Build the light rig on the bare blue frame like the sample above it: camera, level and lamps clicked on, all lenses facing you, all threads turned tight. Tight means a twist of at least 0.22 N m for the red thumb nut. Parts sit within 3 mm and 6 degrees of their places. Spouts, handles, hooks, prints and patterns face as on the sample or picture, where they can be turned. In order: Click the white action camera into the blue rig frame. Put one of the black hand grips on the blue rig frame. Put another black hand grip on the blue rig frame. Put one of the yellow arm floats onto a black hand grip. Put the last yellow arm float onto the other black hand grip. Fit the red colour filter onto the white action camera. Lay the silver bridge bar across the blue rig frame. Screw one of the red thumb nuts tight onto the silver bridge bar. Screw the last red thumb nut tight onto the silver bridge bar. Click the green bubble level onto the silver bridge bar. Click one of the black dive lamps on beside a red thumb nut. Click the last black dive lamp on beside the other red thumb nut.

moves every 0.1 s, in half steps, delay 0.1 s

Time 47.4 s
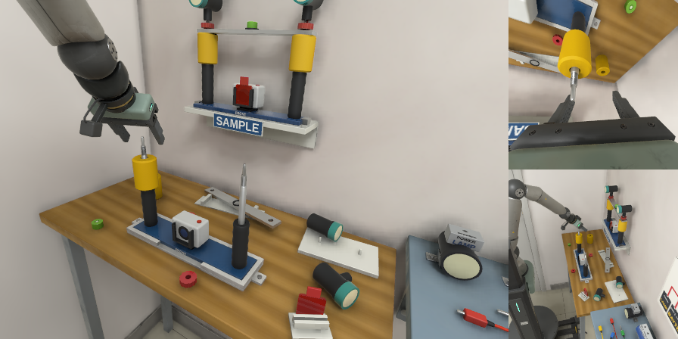C522 R437546402503578562400500505072e434443298

R479566562493494499500
R481582544494496501500
R485588532496496502500
R486586524497496500500
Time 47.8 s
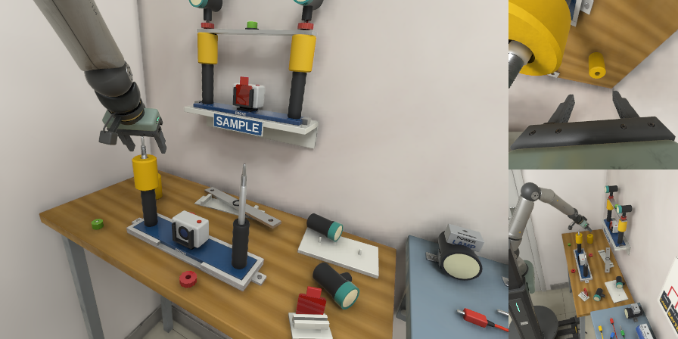C522 R433562414501582558400500501072e434454316

R491570518497498500500
R490550513
R495526506
hold
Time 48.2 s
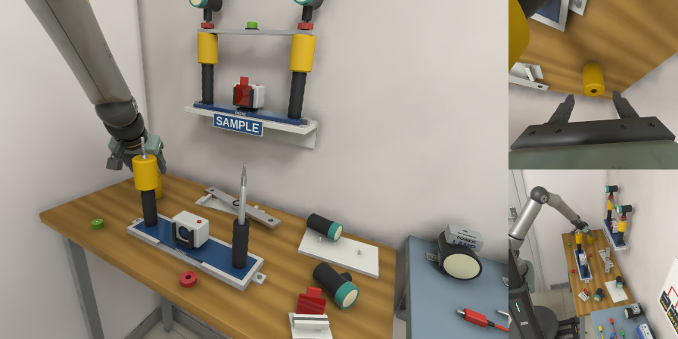C522 R430576418500583556400500500072e432460324

R501500498
hold
hold
hold
R501520508
